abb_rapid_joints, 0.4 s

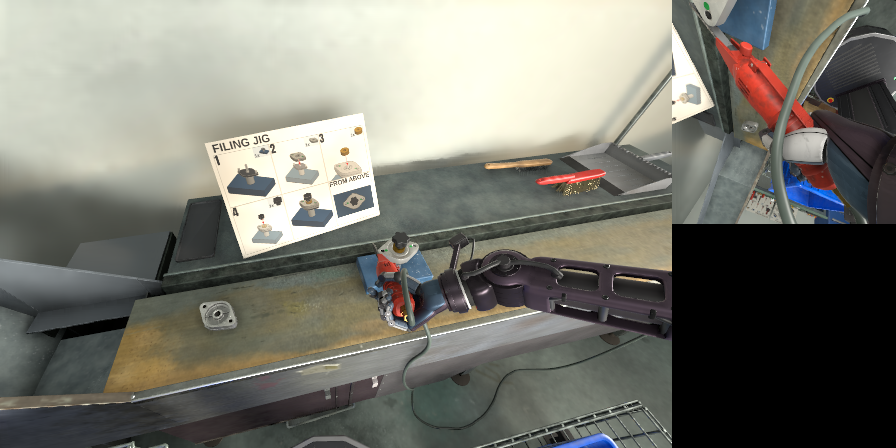R joints 96 38 -120 114 -21 31 -82, 365 64 181, -24 96 12, -18 8 -98, 0, tips 46 50 81, 21 42 97, 6 21 71, -6 22 74, -16 24 70. Torso joints 600. Base. Head 22 45. Camera 127 29 579, 66 26 -71, 37 -93 0
MoveAbsJ [95.8,38.4,-120.3,113.6,-21.4,30.8,-81.9], vmax, fine, tool0;
g_MoveTo 0.0;
Set_thumb [45.6,50.2,80.5];
Set_index [20.7,41.6,96.5];
Set_middle [5.5,21.0,71.3];
Set_ring [-5.8,21.9,73.8];
Set_little [-16.1,23.9,70.3];
Set_torso [600.3];
Set_base [0.0,0.0,0.0];
Set_head [21.6,45.1];

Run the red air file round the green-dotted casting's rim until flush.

MoveAbsJ [101.4,34.5,-123.2,117.8,-18.5,19.2,-70.5], vmax, fine, tool0;
Set_thumb [39.3,64.0,69.0];
Set_index [17.8,35.7,93.6];
Set_middle [5.7,21.5,66.9];
Set_ring [-5.9,21.7,72.2];
Set_little [-13.1,20.5,62.7];
Set_base [0.2,-0.1,0.0];
Set_head [21.5,45.1];
